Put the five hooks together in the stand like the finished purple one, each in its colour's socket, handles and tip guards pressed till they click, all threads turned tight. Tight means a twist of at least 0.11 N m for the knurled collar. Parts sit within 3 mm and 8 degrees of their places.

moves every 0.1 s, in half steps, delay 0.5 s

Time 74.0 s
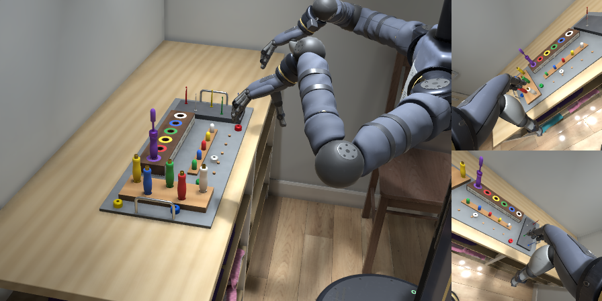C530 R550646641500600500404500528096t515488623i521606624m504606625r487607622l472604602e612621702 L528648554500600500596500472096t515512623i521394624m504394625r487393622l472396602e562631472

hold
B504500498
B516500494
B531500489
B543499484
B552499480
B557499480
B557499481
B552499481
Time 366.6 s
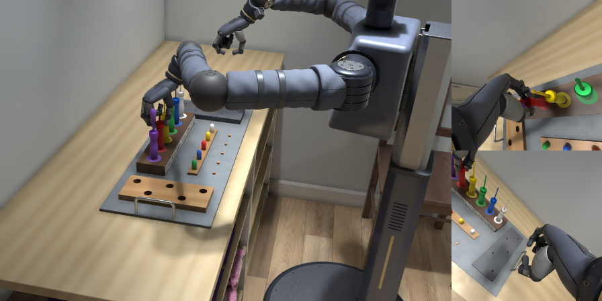C530 R509654683500600500400500498011t517528606i518566608m506544574r490540566l479539559e601618727 L460676597511599487599491514017t515469624i524436626m506437625r490460565l479461559e497619527

L503500498500602500500t502477491i497515495m500510495r500500497l500500498
L503500498502594499500t502475490i497516495m500511495l500500498
L503500498502590499500r500499497l500500498
L502500496502586499500l500499498e506494484
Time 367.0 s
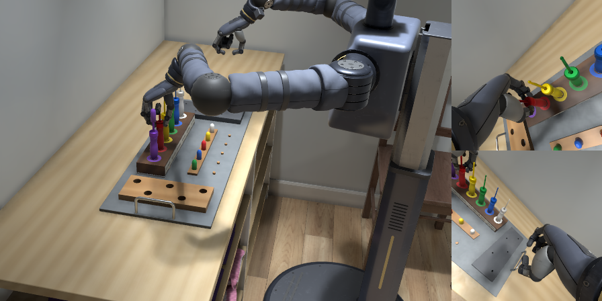C530 R509654683500600500400500498011t517528606i518566608m506544574r490540566l479539559e601618727 L460676597504599484594491467016t515468624i524437626m506438625r490460562l479461556e499618517

L500500497500586500500t502476491i498515495m499510496r500499498
L500500497500586500500t502478492i498514495r500499498l500499499
L500500497500588500500t502480492m499509496l500499499e490538524
L500500497500592500500t502481494i497512496m500508497r500499499
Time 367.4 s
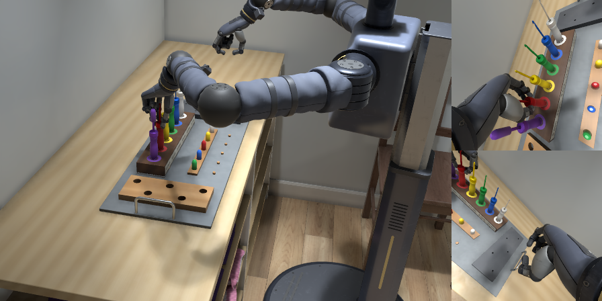C530 R509654683500600500400500498011t517528606i518566608m506544574r490540566l479539559e601618727 L460676597491599486540491409016t515468624i524437626m506438625r490459558l479460553e503620508

L500500497500600500500t501482494r499498499
L499500498500604500500t501481493m500508496
L499500498500606500500
L499500498500590500500
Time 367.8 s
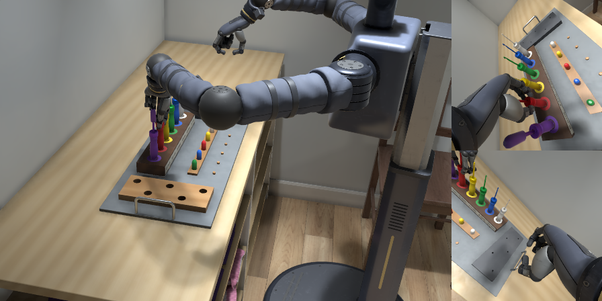C530 R509654683500600500400500498011t517528606i518566608m506544574r490540566l479539559e601618727 L460676596485599493485491402015t515468624i525438626m505438625r490458556l478459551e502623510

L500500500498550501500t499478492i497514495m501509496
Lt497475490i497516494m501510495
Li497517494
Lt495475490m500509496
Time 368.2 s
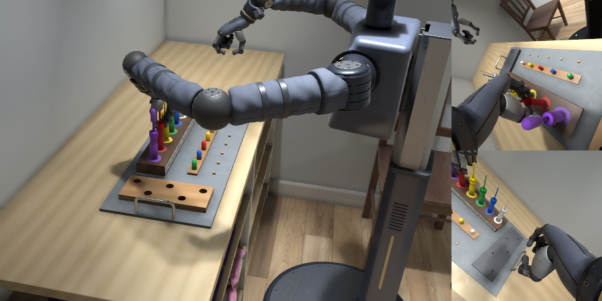C530 R509654683500600500400500498011t517528606i518566608m506544574r490540566l479539559e601618727 L460676596485599506420492440015t517468624i524437626m505439625r489457556l478458551e498627524

L500500497500502500500t496484495i499510497m500506498
Lt499497500i500502500m500501500
Lt500501500i500499500m500499500
Lt500502500i499497500m500497500
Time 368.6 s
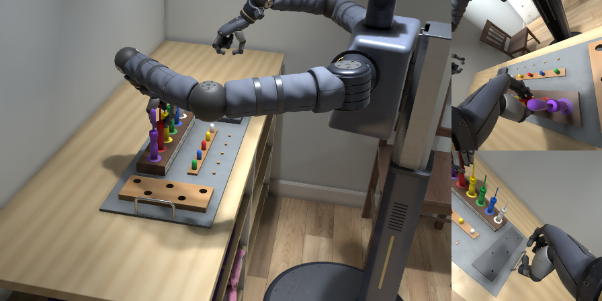C530 R509654683500600500400500498011t517528606i518566608m506544574r490540566l479539559e601618727 L460676597486599509409491459014t519468624i524437626m506440624r489457556l478458551e496627530

Lt500503499i499497499m500496499
L500500500
hold
hold
Lt498501501m501499501r500502504l501502502
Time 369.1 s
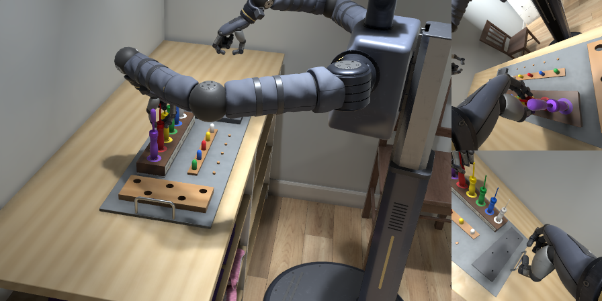C530 R509654683500600500400500498011t517528606i518566608m506544574r490540566l479539559e601618727 L460676596486599509409491459018t520470624i524435626m505439625r489457556l478458551e496627530

Lt497501501m501498501r500501503l501502505
Lt496501501r500502507l500501504
Lr500500504l500501503
Lr500500502l500500502
L500496500t499505500i500495500m500494500r500500502
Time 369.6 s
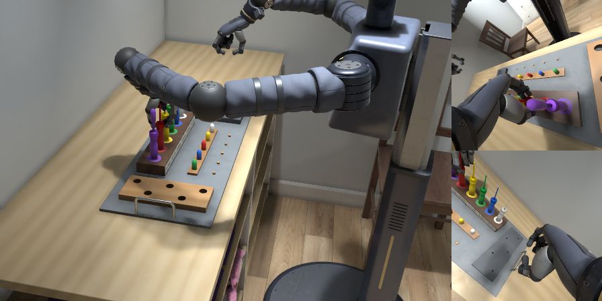C530 R509654683500600500400500498011t517528606i518566608m506544574r490540566l479539559e601618727 L460676596486599509409491459023t520472623i523433625m505435624r489457556l478458551e496627530

L500484500l501500502
L502468499r500500502
L502448499t500502500r500500502l501500502
L502436499e499464498
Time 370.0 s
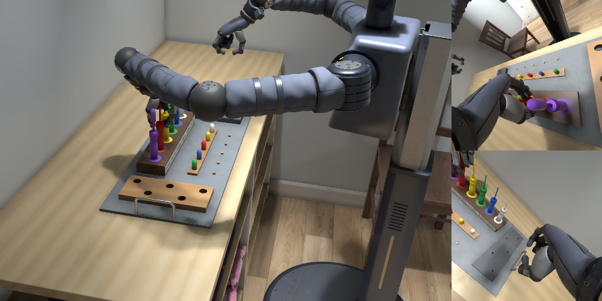C530 R509654683500600500400500498011t517528606i518566608m506544574r490540566l479539559e601618727 L460676596486599509409491459025t516473625i523433625m506433625r490459562l478461556e496627530

L501430502r500501501l500500501
L510436507500492500500
L530450528499476498500r500501501
L548474547498458497500
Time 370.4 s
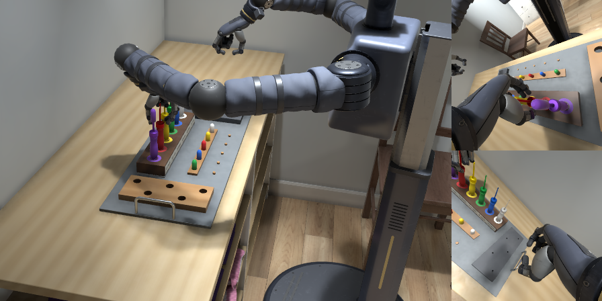C530 R509654683500600500400500498011t517528606i518566608m506544574r490540566l479539559e601618727 L460671596486599509409491459035t515478625i523428625m506428625r490459564l479461558e496624530

L561504564498440494500
L564532572498430494500e506512474
L561548572500424493500e505508477
L555556569501420492500
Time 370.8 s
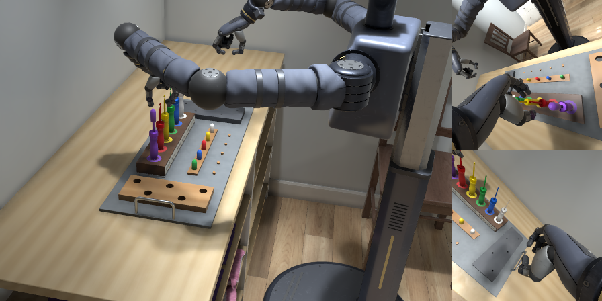C530 R509654683500600500400500498011t517528606i518566608m506544574r490540566l479539559e601618727 L462657598486599509411491455036t515478625i523428625m506427625r490460566l478461559e496618529

L549560565504420492500
L547562562504424492500
L544562557505428494500
L540562555505432497500e495524533
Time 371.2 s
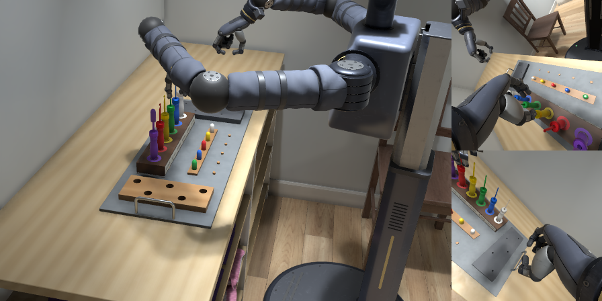C530 R509654683500600500400500498011t517528606i518566608m506544574r490540566l479539559e601618727 L475659612488599500440492420036t515478625i523428625m506427625r490460566l478461559e497620524

L541566557505432497500e495544551
L544572562505432497500
L538566554506444498500
L529554541504460499500
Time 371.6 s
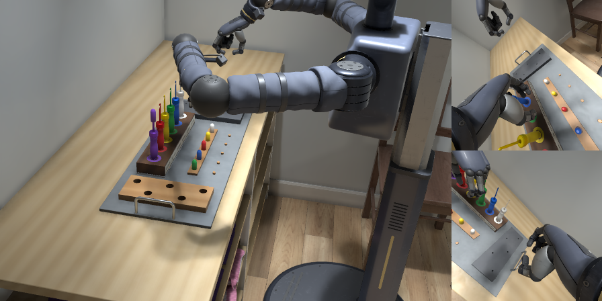C530 R509654683500600500400500498011t517528606i518566608m506544574r490540566l479539559e601618727 L485672625495600496495496400036t515478625i523428625m506427625r490460566l478461559e497621526

L515532521502478499500
L506512505
L502502499501498502500
hold
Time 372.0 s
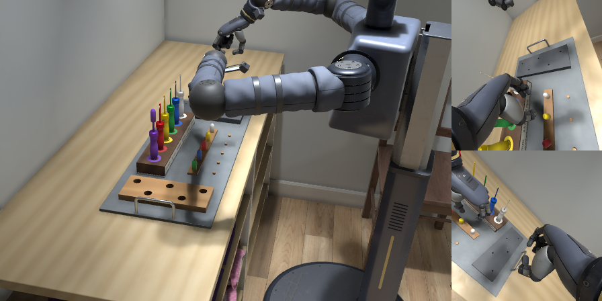C530 R509654683500600500400500498011t517528606i518566608m506544574r490540566l479539559e601618727 L495686638500600498543499410036t515478625i523428625m506427625r490460566l478461559e496632538

hold
L500518500t500497500i500502500m500502500
L502534499t500494500i500505500m500504500
L500534497m500504500
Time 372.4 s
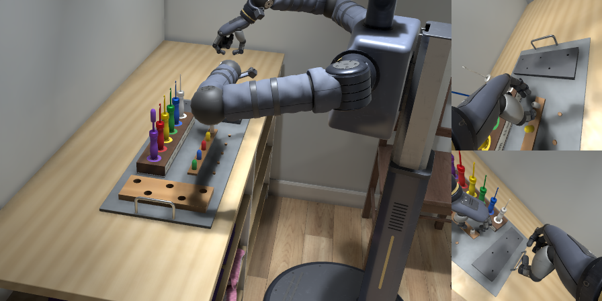C530 R509654683500600500400500498011t517528606i518566608m506544574r490540566l479539559e601618727 L498692642500600500555500417036t515478625i523428625m506427625r490460566l478461559e497636542

L499528498t500495500i500505500m500504500
L500518500t500495500i500505500m500504500
L503510500t500495500i500505500m500504500
Lt500495500i500505500m500504500
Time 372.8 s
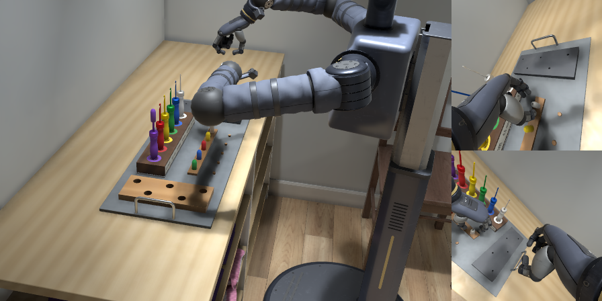C530 R509654683500600500400500498011t517528606i518566608m506544574r490540566l479539559e601618727 L498695642500600500555500417034t515477625i523429625m506428625r490460566l478461559e497638542

Lt500495500i500505500m500504500
Lt500495500i500505500m500504500
Lt500495500i500505500m500505500
Lt500495500i500506500m500505500
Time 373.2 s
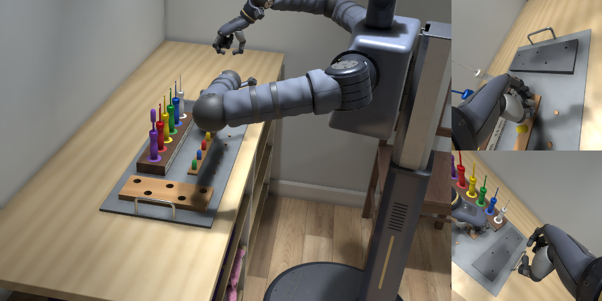C530 R509654683500600500400500498011t517528606i518566608m506544574r490540566l479539559e601618727 L498700642500600500555500417021t515470625i523435625m506434625r490460566l478461559e498640542

Lt500498499i500501499m501500500
Lt500494498i500502499m500501499r500500499
Lt501491496i499503498m500503498r500500497l501500497
Lt501492497
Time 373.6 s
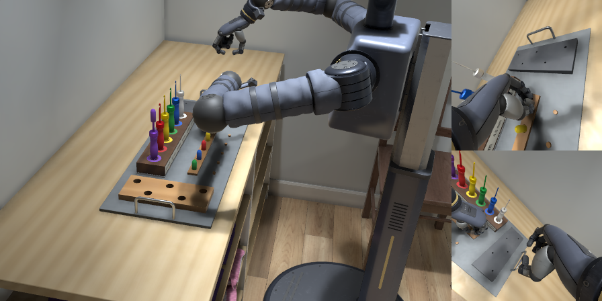C530 R509654683500600500400500498011t517528606i518566608m506544574r490540566l479539559e601618727 L498700642500600500555500417010t515465625i524441626m506439625r490460566l478461559e498641542

L500496500i499504499r500500497
L500480500m499504498r500500497l501500498
L498460501l500500498e493472500
L492444506r500500497l500500498
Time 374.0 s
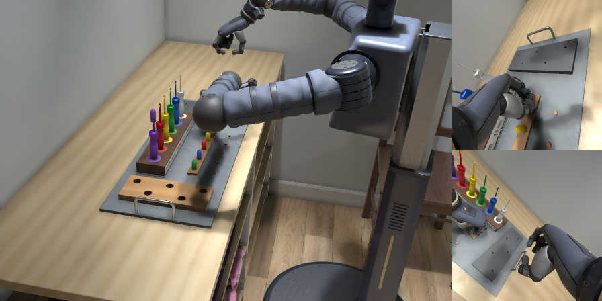C530 R509654683500600500400500498011t517528606i518566608m506544574r490540566l479539559e601618727 L498700642500600500555500417007t515463624i524442625m507439625r490460565l479461559e498641542

L483430510
L474418516499500498500r500499498l500499498
L471412518
L468410518e495448513
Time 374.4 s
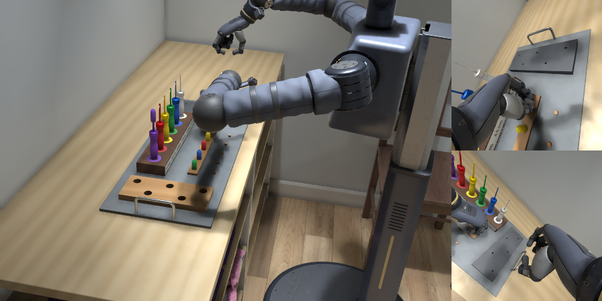C530 R509654683500600500400500498011t517528606i518566608m506544574r490540566l479539559e601618727 L498697642500600500555500417006t515463624i524443625m506440625r490460562l479461556e497638542

L467410516r500499499l500499499e497448512
L459412515e498450514
L451418518
L442426522r500499499
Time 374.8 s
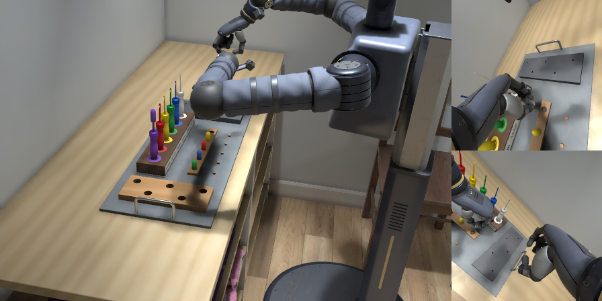C530 R509654683500600500400500498011t517528606i518566608m506544574r490540566l479539559e601618727 L493681645500600500555500417006t515463624i524443625m506440625r490460559l478460553e496628544

L439434524
L446452521
L459470515
L479486508
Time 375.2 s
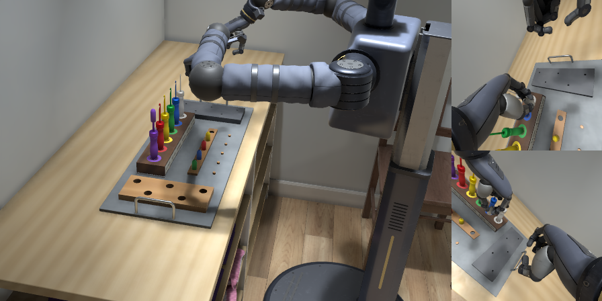C530 R509654683500600500400500498011t517528606i518566608m506544574r490540566l479539559e601618727 L485662648500600500555500417006t516463624i524443625m506440625r490459558l478459552e495618548

L494494502501500502500
hold
Lt499494499
L500504500501500502500
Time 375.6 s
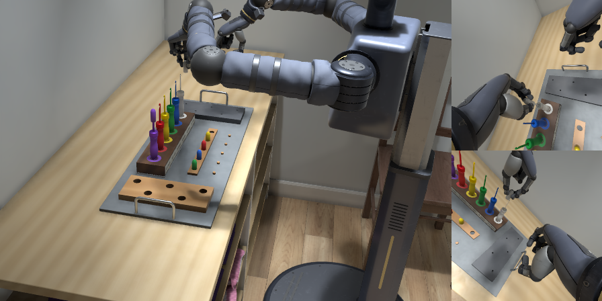C530 R509654683500600500400500498011t517528606i518566608m506544574r490540566l479539559e601618727 L473649653501600499555499417006t516463624i524443625m506440625r490458558l478459552e496613554

L500516497505500504500
L501526494511500505500
L501526494510500503500
L500520497504500502500
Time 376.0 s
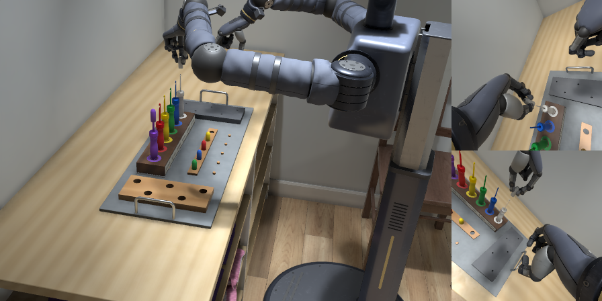C530 R509654683500600500400500498011t517528606i518566608m506544574r490540566l479539559e601618727 L471648654500600500555500417006t515463624i524443625m506440625r490458558l478459552e496613555

L502520499
L503526500
L500532500e499508498
L499532498
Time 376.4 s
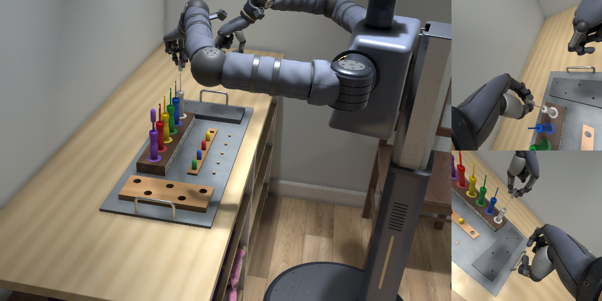C530 R509654683500600500400500498011t517528606i518566608m506544574r490540566l479539559e601618727 L471652653497600505555505417006t515463625i524444625m506440625r490458558l478459552e495617551

L499520498
L502508499
hold
hold
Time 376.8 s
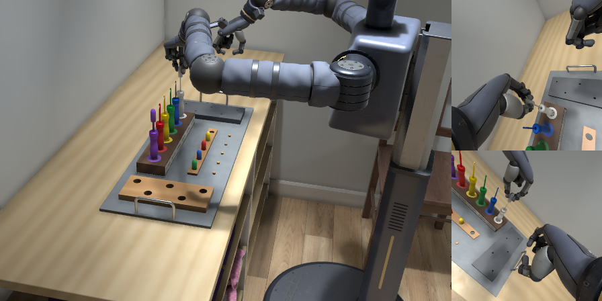C530 R509654683500600500400500498011t517528606i518566608m506544574r490540566l479539559e601618727 L472657653497600506555506417006t515463625i524444625m506440625r490458558l478459552e495619550

L500502500499498498500t501495498
L500502500499496498500t500498500i500501500m500501500
L501500502500498500500t500501500i500499500m500499500
L500494500500502500500t500502500i500498500m500498500
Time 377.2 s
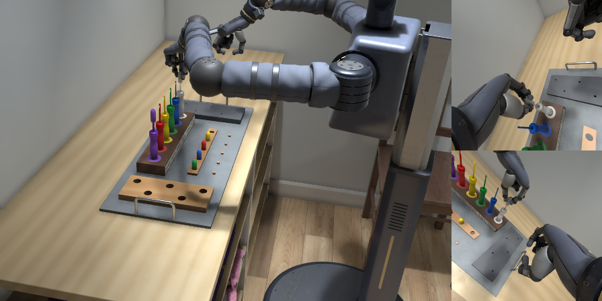C530 R509654683500600500400500498011t517528606i518566608m506544574r490540566l479539559e601618727 L471660653497600506555507417006t515463625i524444625m506440625r490458558l478459552e495620550

L500480500500504500500t500503500i500496500m500496500
L501464494t500504500i500495500m500496500
L513458473t500510500i500490500m500492500r500502503l500501503
L524464448500498500500m500495500r500503504
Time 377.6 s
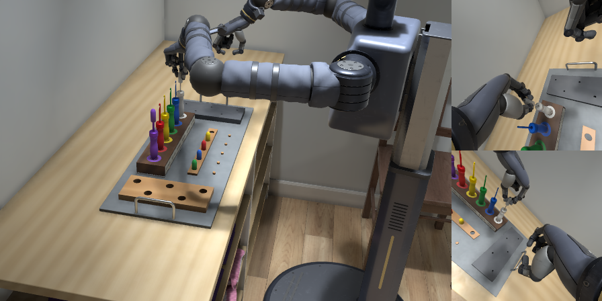C530 R509654683500600500400500498011t517528606i518566608m506544574r490540566l479539559e601618727 L471660653497600505557506418007t515464625i524444625m506439625r490458558l478459552e495620550

L531492423499496498500m500498500r500501506
L533520409499494498500l500500502
L533544409496492498500m501501500r500499503e508514415
Re501500502 L530560415496490498500r500500502l500500502e513518422
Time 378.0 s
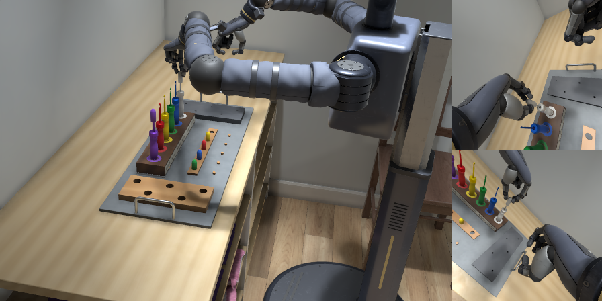C530 R509654683500600500400500498011t517528606i518566608m506544574r490540566l479539559e601618727 L472655652497600505555506417015t514467625i524439625m506435625r490458558l478459552e495617548

L524568421496490498500r500500502
L522572425498488497500l501500502
L521576426498488497500l501501503
L516580427496490498500l501500501
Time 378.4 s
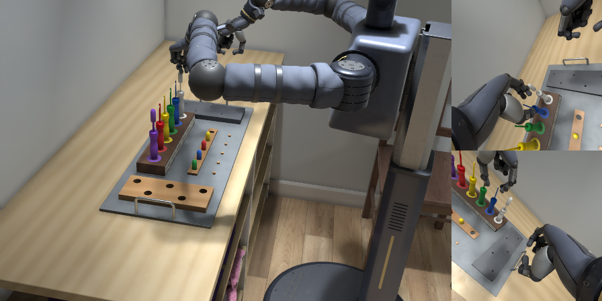C530 R509654683500600500400500498011t517528606i518566608m506544574r490540566l479539559e601618727 L479655635497600505558506419028t514475625i524432625m506431625r490460564l478460556e496618530

L516580430496490498500l500501501
L517576431498490497500
L515564442498494497500e526514454
L511546457497496500500
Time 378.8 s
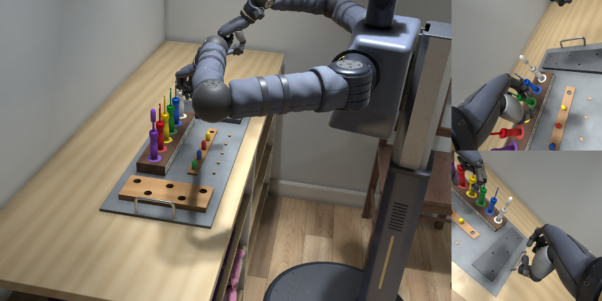C530 R509654683500600499400500498011t517528606i518566608m506544574r490540566l479539559e601618727 L484671618498600503565503424028t514475625i524432625m507432625r490460566l478460558e500625514

L506524478
hold
L500500500
hold
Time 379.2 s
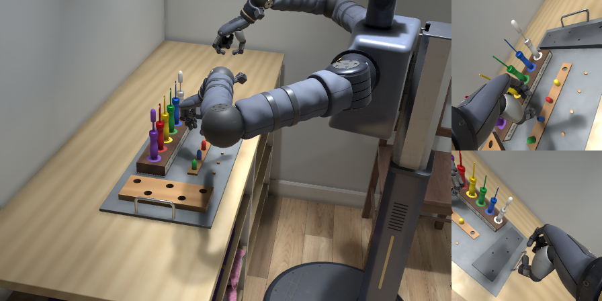C530 R509654683500600500400500498011t517528606i518566608m506544574r490540566l479539559e601618727 L488688602500600501571500429028t514475625i524432625m507432625r490460566l478461559e507631502

L500502500t501495500i500504500m500504500
L500516500t501494500i500505500
L500532500t500494500i500505500m500504500
L500534500t500495500i500505500m500504500
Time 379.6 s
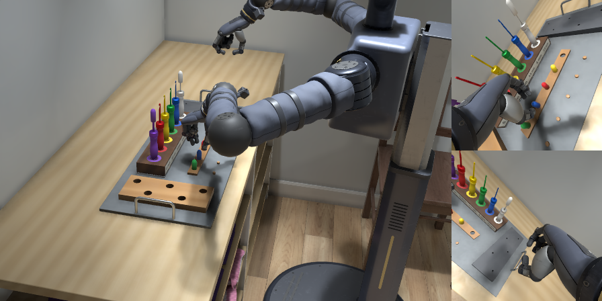C530 R509654683500600500400500498011t517528606i518566608m506544574r490540566l479539559e601618727 L489692598500600500571500430028t514475625i524432625m507432625r490460566l478461559e508632500

L500528500t500495500i500505500m500504500
L503518500t500495500i500505500m500504500
L502508499t500495500i500505500m500505500
L500504500i500506500m500505500
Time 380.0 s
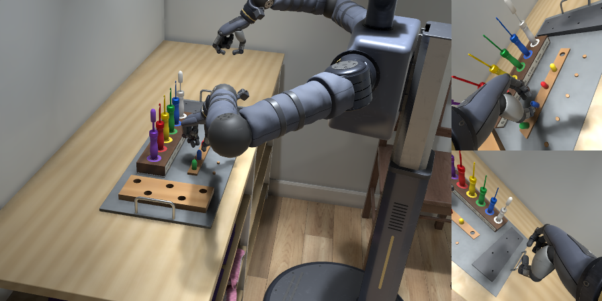C530 R509654683500600500400500498011t517528606i518566608m506544574r490540566l479539559e601618727 L489696598500600500571500430019t515470625i524436625m507436625r490460566l478461559e508634501

Lt500497499i500501500m499500500
Lt501492497i499502498m499501498r500500498l501500499
Lt501491496i499502498m500502498r500500497l501500497
Lt501491498i499504499m500504499
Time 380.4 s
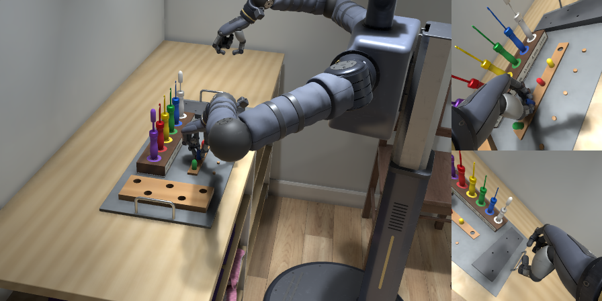C530 R509654683500600500400500498011t517528606i518566608m506544574r490540566l479539559e601618727 L489700598500600500571500430009t515465625i524442626m507440625r490460566l478461559e509636501

L500498500t500495499m500503500r500500497l501500497
L500480500r500500497
L498462501t501494498l500499498
L492444513r500499498
